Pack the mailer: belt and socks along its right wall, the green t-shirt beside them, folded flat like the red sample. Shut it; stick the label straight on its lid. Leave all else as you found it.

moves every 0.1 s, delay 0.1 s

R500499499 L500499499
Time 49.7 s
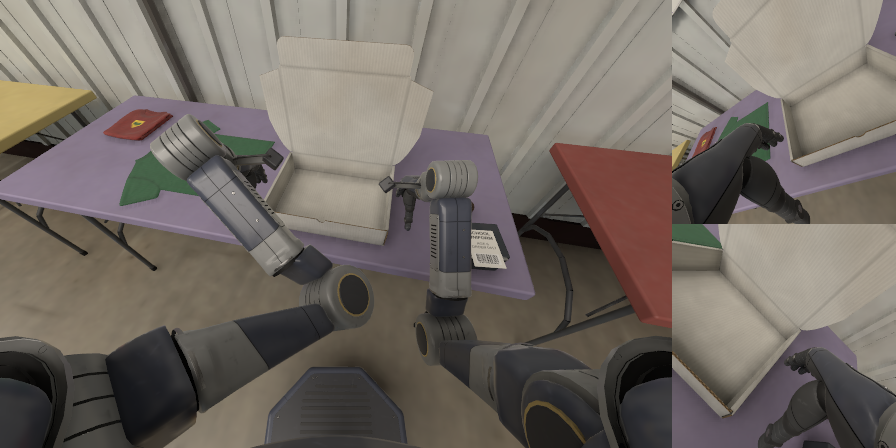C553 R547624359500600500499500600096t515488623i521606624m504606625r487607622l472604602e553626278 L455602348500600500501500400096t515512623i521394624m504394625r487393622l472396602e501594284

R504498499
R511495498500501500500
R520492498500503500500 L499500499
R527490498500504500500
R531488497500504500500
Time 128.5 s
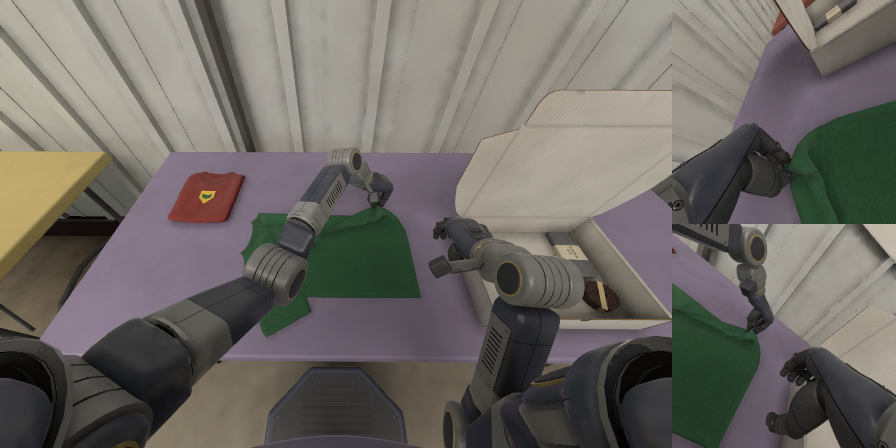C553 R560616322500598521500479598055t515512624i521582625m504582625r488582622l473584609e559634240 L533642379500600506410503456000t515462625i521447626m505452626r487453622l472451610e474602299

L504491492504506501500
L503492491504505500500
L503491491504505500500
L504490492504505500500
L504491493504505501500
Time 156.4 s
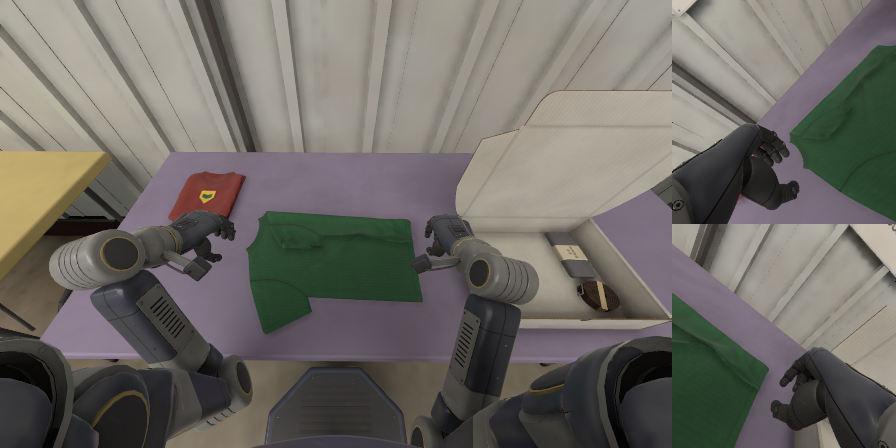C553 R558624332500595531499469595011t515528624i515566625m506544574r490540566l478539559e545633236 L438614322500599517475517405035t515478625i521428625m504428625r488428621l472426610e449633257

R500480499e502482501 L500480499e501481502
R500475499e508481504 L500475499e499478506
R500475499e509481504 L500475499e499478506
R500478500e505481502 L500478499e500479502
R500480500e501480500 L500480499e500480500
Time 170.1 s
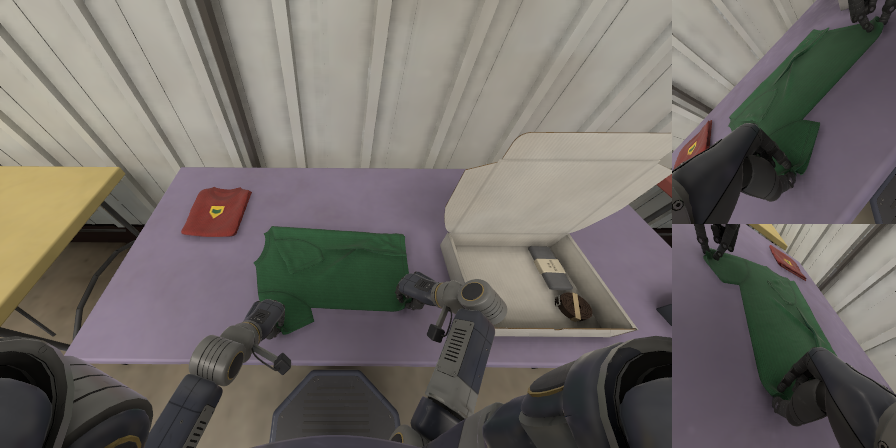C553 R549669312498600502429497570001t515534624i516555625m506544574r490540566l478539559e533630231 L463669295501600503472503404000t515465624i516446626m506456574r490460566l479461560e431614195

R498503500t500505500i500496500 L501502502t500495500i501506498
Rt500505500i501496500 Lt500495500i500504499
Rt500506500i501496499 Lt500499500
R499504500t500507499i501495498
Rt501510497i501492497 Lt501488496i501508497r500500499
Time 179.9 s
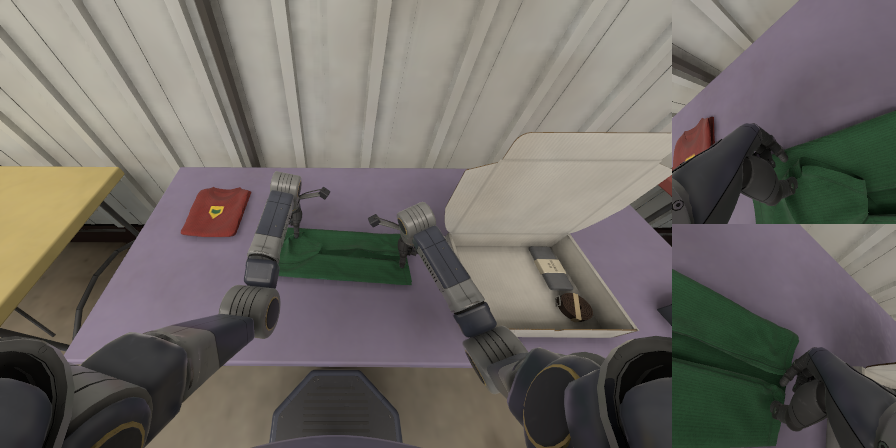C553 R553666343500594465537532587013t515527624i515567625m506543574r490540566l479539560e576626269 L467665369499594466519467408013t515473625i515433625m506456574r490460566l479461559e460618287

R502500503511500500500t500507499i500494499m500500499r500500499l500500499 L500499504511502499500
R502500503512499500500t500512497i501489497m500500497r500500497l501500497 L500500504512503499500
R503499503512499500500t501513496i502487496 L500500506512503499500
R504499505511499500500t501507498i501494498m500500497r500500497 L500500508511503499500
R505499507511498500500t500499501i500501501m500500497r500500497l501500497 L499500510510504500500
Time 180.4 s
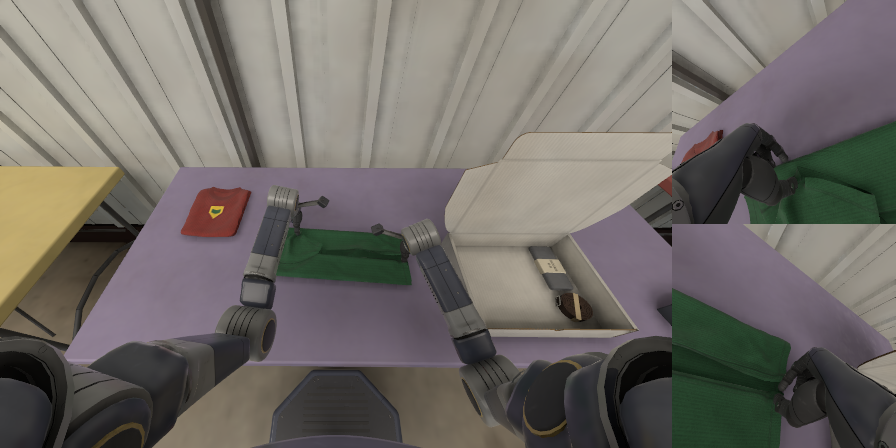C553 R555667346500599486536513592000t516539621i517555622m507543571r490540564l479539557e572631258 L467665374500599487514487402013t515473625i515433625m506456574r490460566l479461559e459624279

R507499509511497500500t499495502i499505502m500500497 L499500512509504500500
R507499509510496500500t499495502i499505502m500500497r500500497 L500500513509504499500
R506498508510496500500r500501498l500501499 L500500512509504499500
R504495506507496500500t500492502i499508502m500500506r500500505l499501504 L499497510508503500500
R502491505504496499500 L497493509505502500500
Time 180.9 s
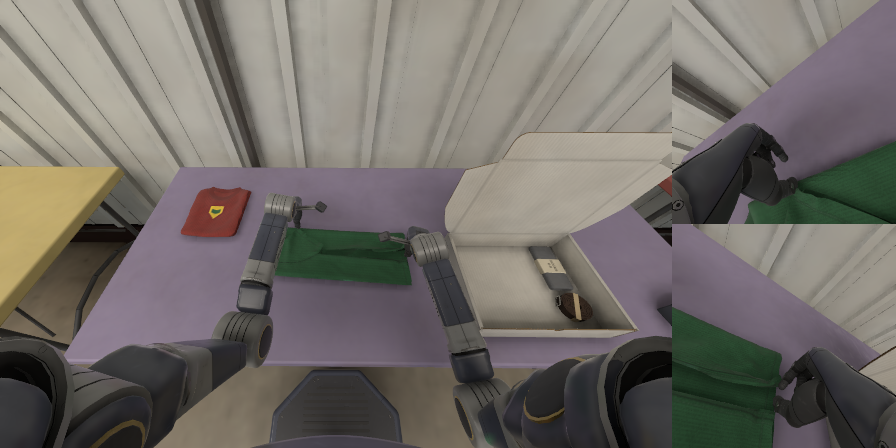C553 R558666352500600505530495595002t515534623i516560624m507544567r490541560l479539554e567633249 L467665381500600504506504400013t515473625i515433625m506456574r490460566l479461559e457626276

R500487503502495499500t500494501 L497489507503502500500
R498486502500494500500l500500502e511497507 L497486506501503500500
R498485502500495500500e513496508 L496485505
R498486501500495500500 L496486504500502500500
R498488500500496500500 L497488503
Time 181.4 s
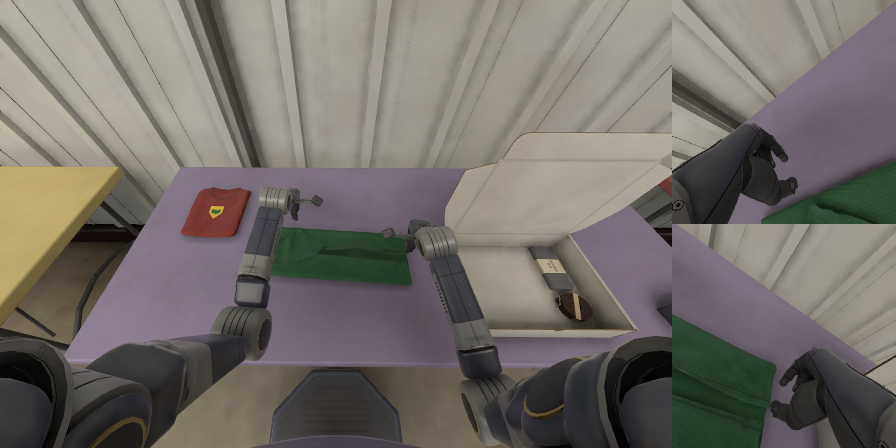C553 R558659354500600507520493598012t515528625i515567626m507544574r490540566l478540559e570632251 L466659385500600507502507400013t515473625i515433625m506456574r490460566l479461559e456624279

R499491500500497500500 L497491502500501500500
hold
hold
L500499499
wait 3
R499496496500499500500 L494496497500502500500
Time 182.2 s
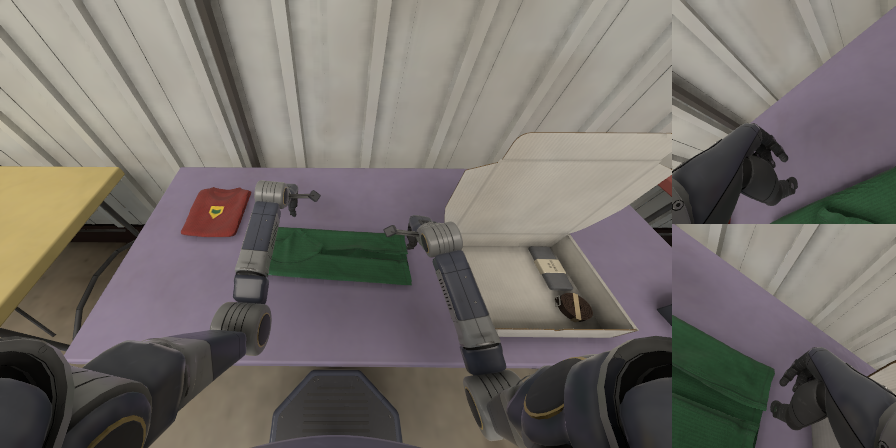C553 R557657355500600507516493598012t515528625i515567626m507544574r490540566l478540559e572631253 L465656386500600507501507400013t515473625i515433625m506456574r490460566l479461559e456623281

R499491493501498499500 L487491493500504500500
R500487489502497499500 L479486489501506501500
R500485486502496500500 L473483487501507501500
R500484484501495500500 L471482487500507500500
R499484485501495499500 L471482487500508500500
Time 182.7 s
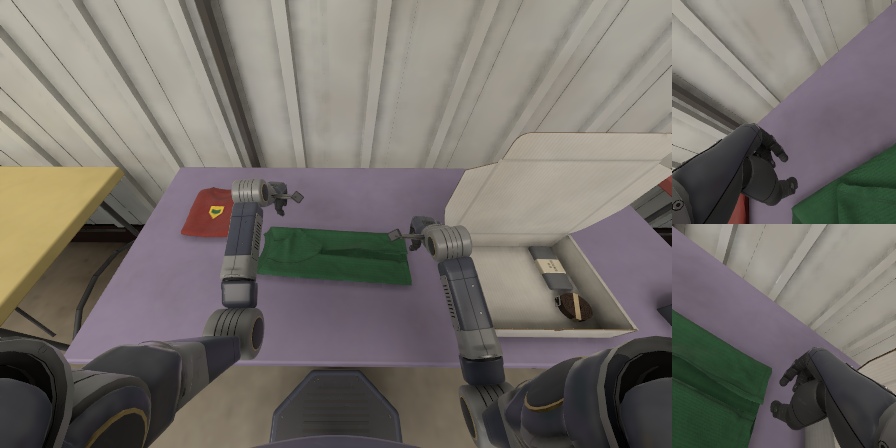C553 R557651350500600510511490599012t515528625i515567626m507544574r490540566l478540559e569632249 L455650382500600508491508401013t515473625i515433625m506456574r490460566l479461559e453625278

R500484485502496499500 L472482487500508501500
R500484485502496500500 L472482486500508501500
R500485484501495500500 L471483485500508501500
R501486483501495500500 L471485485500508501500
R502486483502496500500 L471487484500509500500
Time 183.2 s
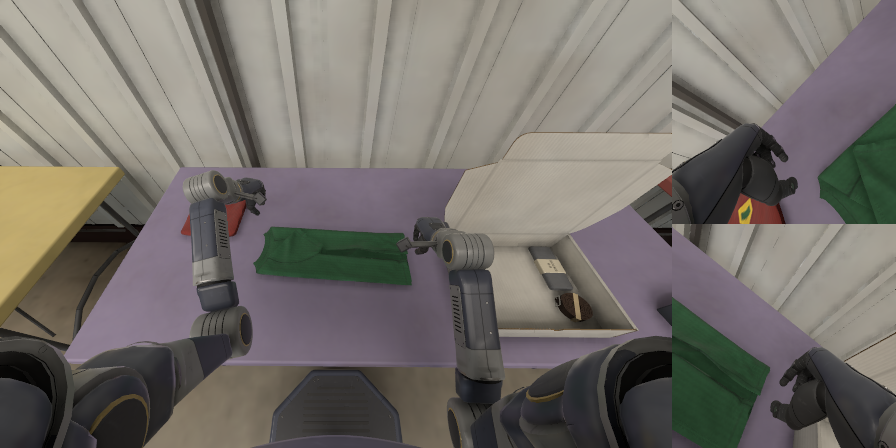C553 R558642342500599513502487599012t515528625i515567626m507544574r490540566l478540559e563634243 L439640374499600509476508403013t515473625i515433625m506456574r490460566l479461559e447625278

R501487483501497499500 L471489482500509500500
R501489482501497499500 L471491481500509501500
R502490481501497500500 L471492480500510501500
R502490480501497500500 L471492480500510501500
R503491480501497499500 L471492480500510501500e489495506
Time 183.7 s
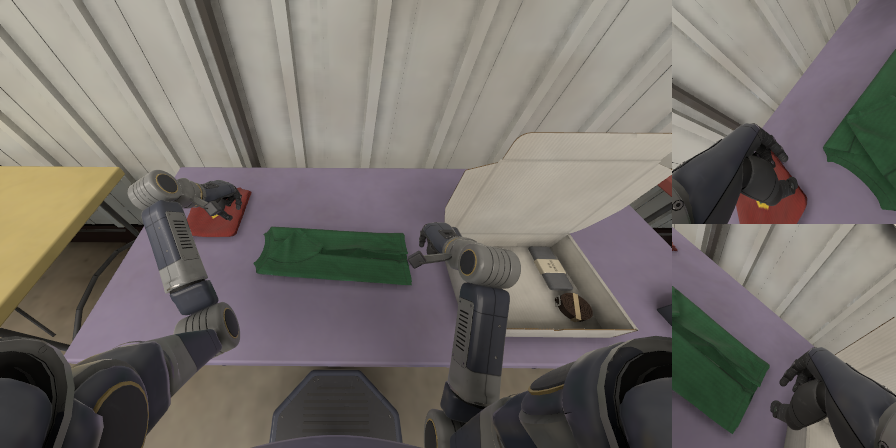C553 R559636332500599515496485599012t515528625i515567626m507544574r490540566l478540559e551634238 L423635364500600509458508409013t515473625i515433625m506456574r490460566l479461559e440624278

R503492480501497499500 L471492480499510501500
R503492481501498500500 L472493481499509501500
R503493484500498500500 L477493485500507501500
R502495488500498500500 L484495489500505500500
R502498493 L493497494500503500500
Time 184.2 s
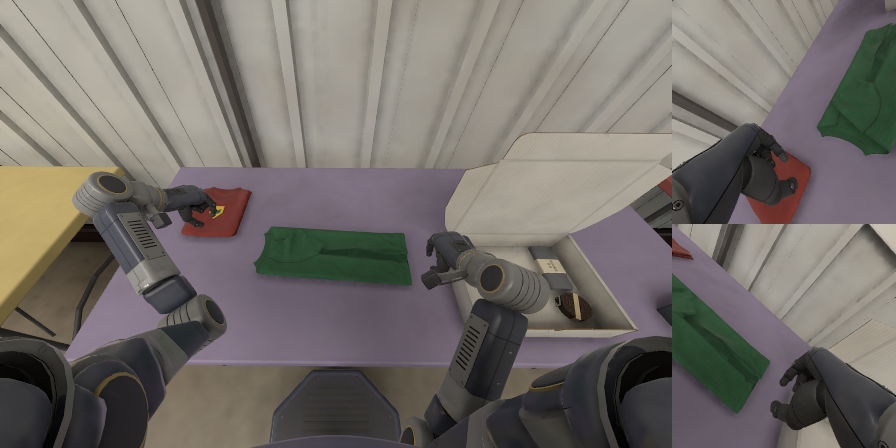C553 R560631323500599517491483598012t515528625i515567626m507544574r490540566l478540559e540632234 L409632355500600509444508417013t515473625i515433625m506456574r490460566l479461559e434622281

hold
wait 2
L500499499
hold
L501499499
L501499499
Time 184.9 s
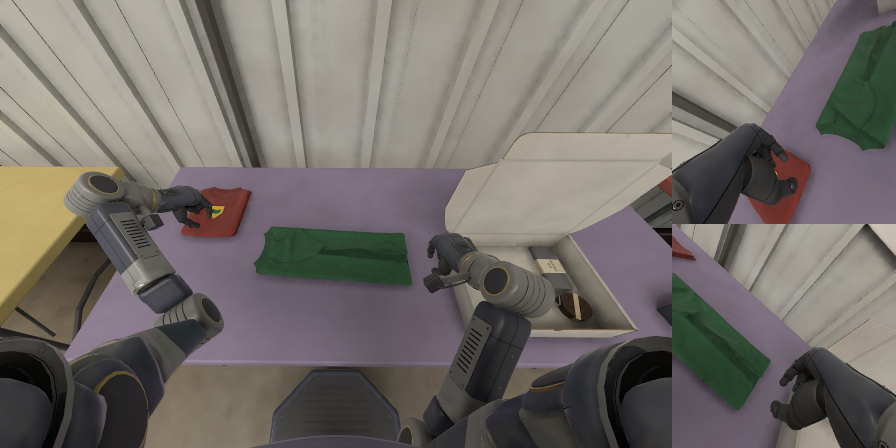C553 R560631322500599517490483598012t515528625i515567626m507544574r490540566l478540559e539632234 L408631354500600509443507418013t515473625i515433625m506456574r490460566l479461559e432621281

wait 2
B504500500
B512500500
B520500500
B520500500
R500501502 B512500500
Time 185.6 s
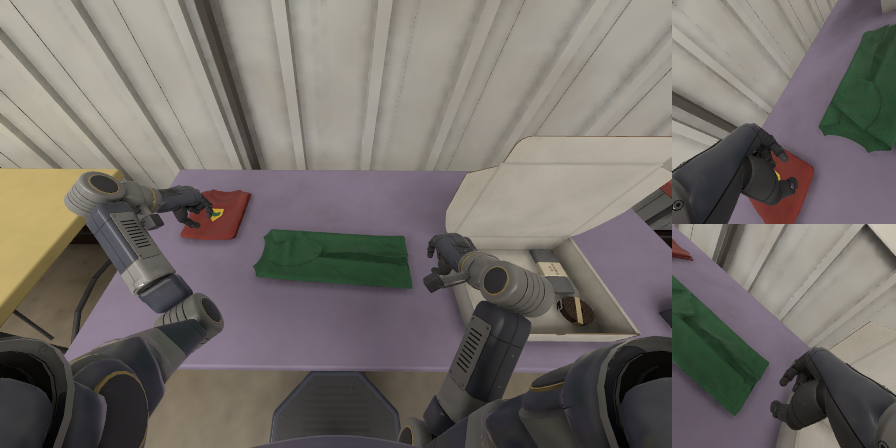C552 R560631323500598517490483598012t515528625i515567626m507544574r490540566l478540559e539632235 L408631355500600509443508418013t515473625i515433625m506456574r490460566l479461559e432621283

hold
hold
hold
hold
hold
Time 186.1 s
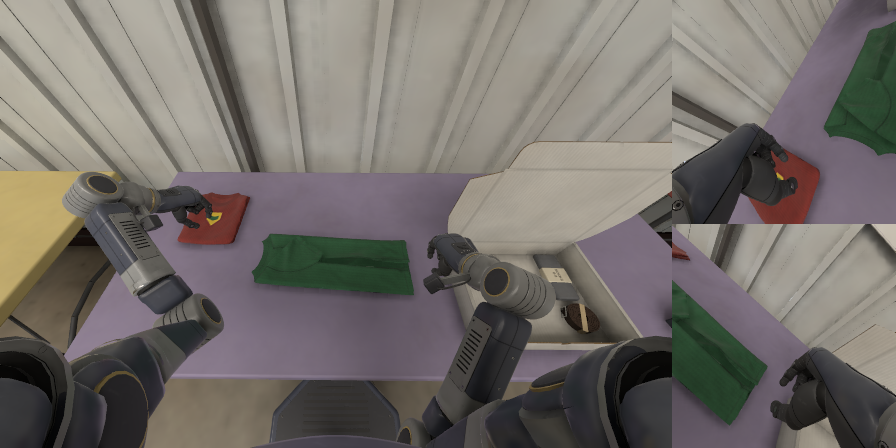C552 R560631322500598518490483598012t515528625i515567626m507544574r490540566l478540559e538632235 L408631354500600510443508418013t515473625i515433625m506456574r490460566l479461559e432621282

hold
hold
hold
hold
hold
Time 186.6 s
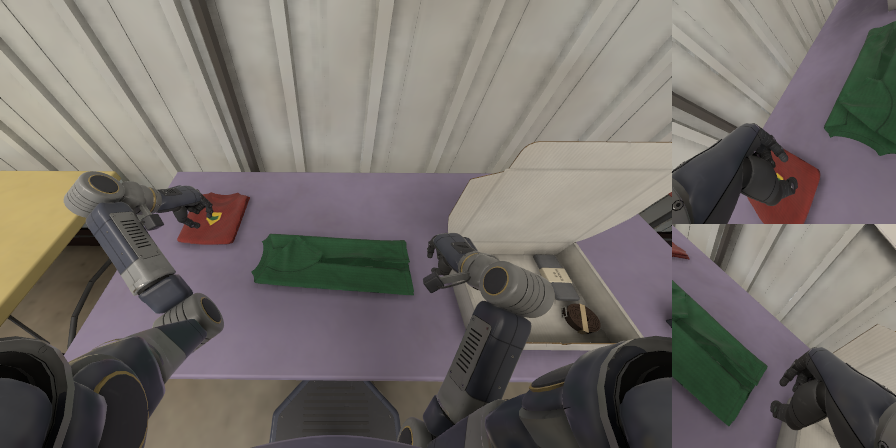C553 R560631322500599517490483598012t515528625i515567626m507544574r490540566l478540559e539632234 L408631354500600509443507418013t515473625i515433625m506456574r490460566l479461559e432621281

R501505500e502506500 L501505500e500505501
R501513500e502514500 L501513500e500513501
R500520499e499519500 L501519499e500519500
R500523499e497520499 L500522499e500521499
R501521499e499520500 L500521499e500520500
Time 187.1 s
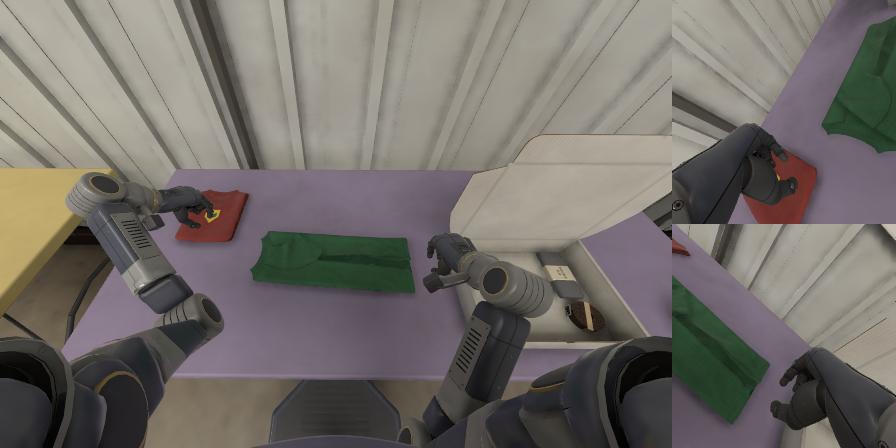C553 R560632322500599517490483598012t515528625i515567626m507544574r490540566l478540559e538632234 L408632354500600509443507418013t515473625i515433625m506456574r490460566l479461559e432621281

R501516498e506521502 L501515499e499518502
R500508498e506514502 L501507499e499511502
Re503504501
R501499499
hold
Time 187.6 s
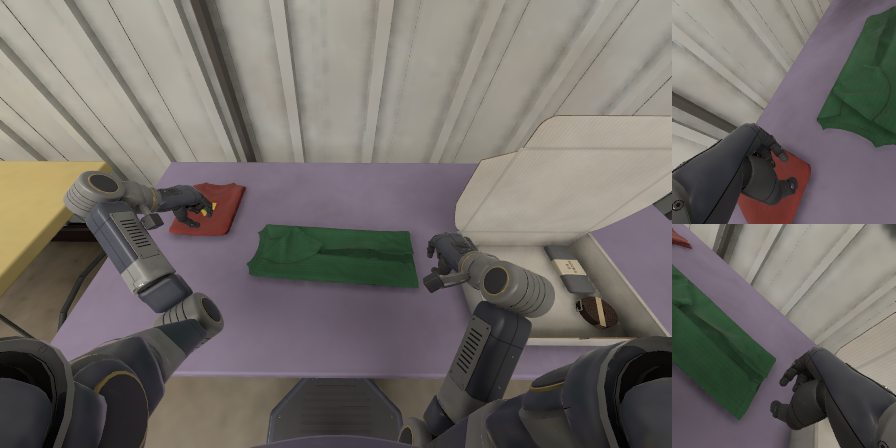C553 R560631322500599517490483598012t515528625i515567626m507544574r490540566l478540559e539632234 L408631354500600509443507418013t515473625i515433625m506456574r490460566l479461559e432621281

hold
R500500499500498500500t500498500i500501500 L509498499500501500500t500503499i499498500
R500500499499496500500t500493500i500507500 L518497499500502500500t500507499i499494500
R501500498499495500500t500493500 L528495499499503500500i500494500
R500500498499493500500 L535494499499503501500
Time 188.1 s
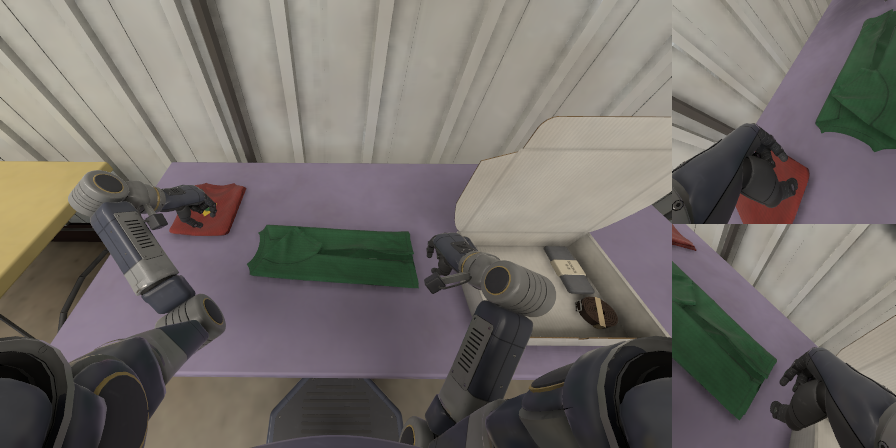C553 R560631322500599516487484598015t515526625i515568626m507544574r490540566l478540559e541632234 L411631354500600509442507419017t515475624i515431625m506456574r490460566l479461559e434622281

R500500498499492500500 L538494498499503501500
R500500498499492500500 L538494498499504500500
R499500498499492500500 L537494499499504500500
R499500498499493500500 L537494499499503500500
R500500498499493500500 L538494498499503500500
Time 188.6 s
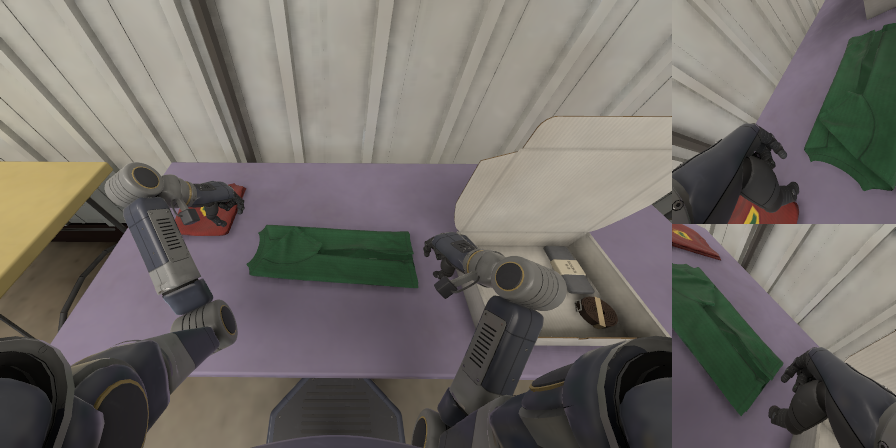C553 R559631322498599514473486595023t515521625i515574626m507544574r490540566l478540559e547633237 L431628354499600507436505423023t515480624i515427625m506456574r490460566l479461559e440624279

R500500498499492500500 L538494498500504500500
R500500498498492500500 L537494499500504500500
R499500498498492500500 L537495499499504499500
R499500498499492500500 L537497499499504499500
R499500497499493499500 L537499500499503500500
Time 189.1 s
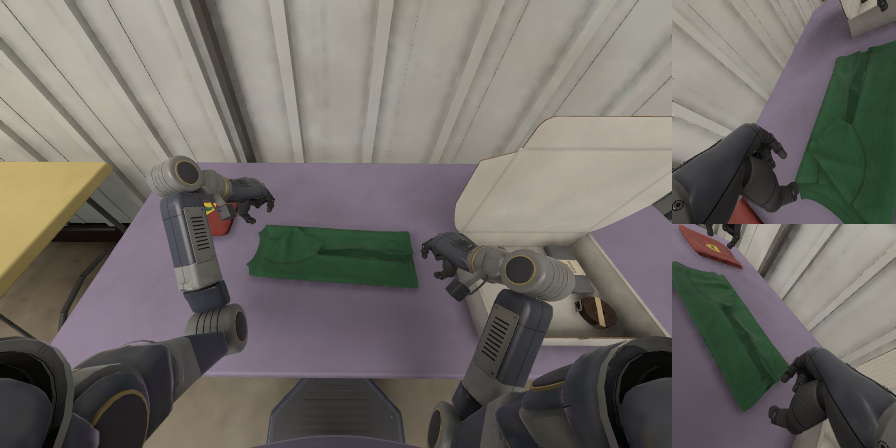C553 R559631321496599511459488591023t515521625i515574626m507544574r490540566l478540559e554634240 L452625354500600506431504428023t515480624i515427625m506456574r490460566l479461559e445624279

R499500498499493500500 L537501500500503500500
R498500498499492500500 L537503500500504500500
R499500499499492500500 L537505500499504500500
R498501499499492500500 L537505500500503499500
R498502499499492499500 L537505500500503499500
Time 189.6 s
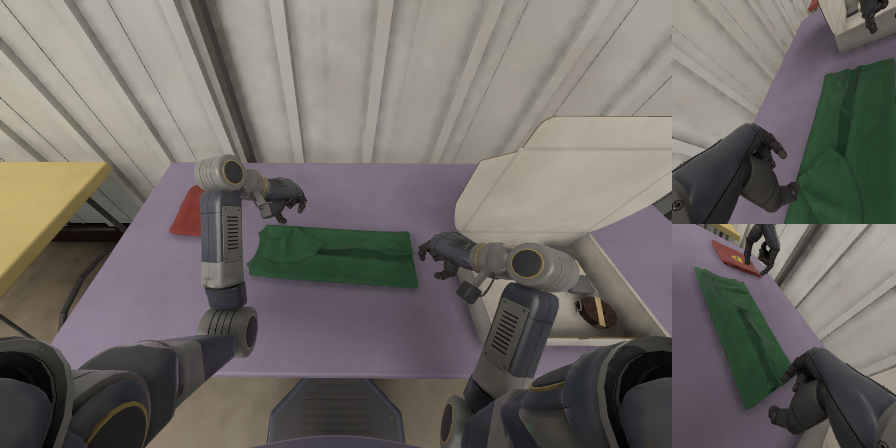C553 R558632320495600508447490584023t515521625i515574626m507544574r490540566l478540559e560634242 L473626355500600504426503433023t515480624i515427625m506456574r490460566l479461559e450625279

R497502499499492499500 L537506500500504500500
R497503500499492499500 L537505500500504500500
R497503500499493499500 L537505500500503500500
R497504500499493500500 L536505500499503500500
R496504500499492500500 L536505500499504499500
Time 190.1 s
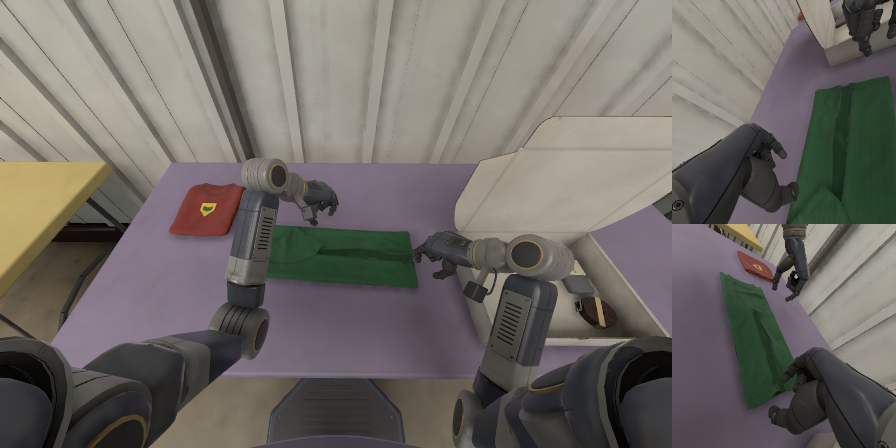C553 R557633320496600506435493576023t515521625i515574626m507544574r490540566l478540559e565633244 L491629355500600503422502437023t515480624i515427625m506456574r490460566l479461559e455624280

R496504501500492499500 L537505500500504499500
R497504501500492499500 L537506500500503500500
R497504500499493499500 L536505500500503500500
R496504500499493499500 L536505500500504499500
R496504501499492499500e511497503 L536505500500504499500
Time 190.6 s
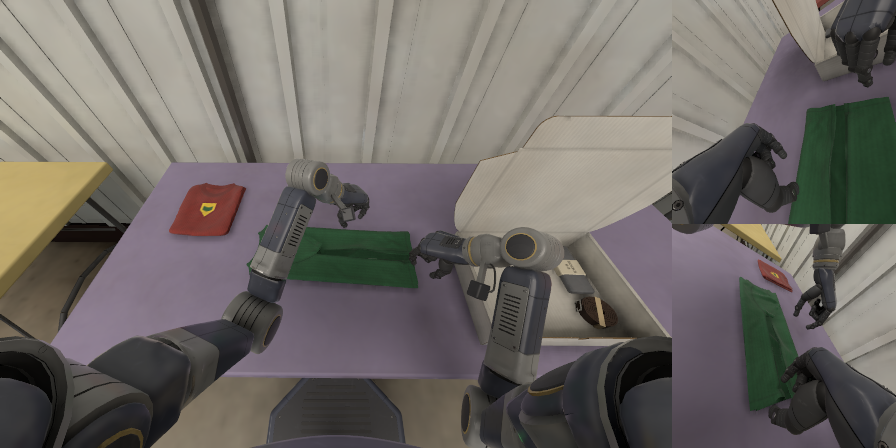C553 R555636321497600503424495565023t515521625i515574626m507544574r490540566l478540559e569633246 L514633356500600502418501443023t515480624i515427625m506456574r490460566l479461559e462621283

R496505501499492499500e511497503 L536505500500503499500
R497507500500492499500e507498503 L536507500500503499500
R496508500500493499500 L535509499500503500500
R496510501499495499500 L533512499500502500500
R496511501499496500500 L531515500
